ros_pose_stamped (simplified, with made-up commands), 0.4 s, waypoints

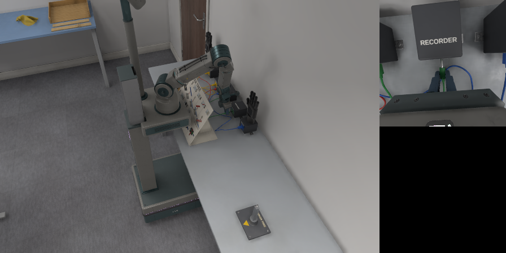R 461 -21 37, 18 0 -98, -1 -100 0, 12. Base. Camera -233 -1379 1465, 21 66 -72, 95 -32 -2
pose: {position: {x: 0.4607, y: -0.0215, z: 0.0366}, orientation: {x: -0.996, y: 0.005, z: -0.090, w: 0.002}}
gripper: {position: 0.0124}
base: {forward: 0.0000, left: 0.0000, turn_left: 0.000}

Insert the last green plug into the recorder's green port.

pose: {position: {x: 0.4814, y: -0.0212, z: 0.0370}, orientation: {x: -0.996, y: 0.017, z: -0.087, w: 0.006}}
gripper: {position: 0.0000}
base: {forward: 0.0005, left: 0.0000, turn_left: -0.001}
